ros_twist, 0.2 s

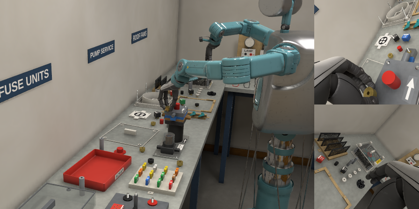R 427 -361 270, 0 0 -100, 26 -97 0, 96, tips 15 -12 123, 24 105 124, 6 106 125. L 513 242 176, -1 0 -100, -88 48 1, 14, tips 16 -33 124, 25 -60 125, 6 -63 125. Base. Camera 166 1733 699, 25 -92 -32, -96 -27 4

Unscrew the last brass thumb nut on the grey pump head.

right_twist: {linear: {x: 0.000, y: 0.000, z: 0.000}, angular: {x: 0.00, y: 0.00, z: 0.00}}
right_gripper: {position: 0.096}
right_thumb: {thumb_x: 0.000, thumb_y: 0.000, thumb_z: 0.000}
right_index: {index_x: 0.000, index_y: 0.000, index_z: 0.000}
right_middle: {middle_x: 0.000, middle_y: 0.000, middle_z: 0.000}
left_twist: {linear: {x: 0.002, y: -0.001, z: 0.000}, angular: {x: 0.00, y: 0.00, z: 1.69}}
left_gripper: {position: 0.000}
left_thumb: {thumb_x: -0.001, thumb_y: -0.006, thumb_z: -0.003}
left_index: {index_x: 0.000, index_y: 0.000, index_z: 0.000}
left_middle: {middle_x: 0.000, middle_y: 0.000, middle_z: 0.000}
cmd_vel: {linear: {x: 0.000, y: 0.000}, angular: {z: 0.00}}
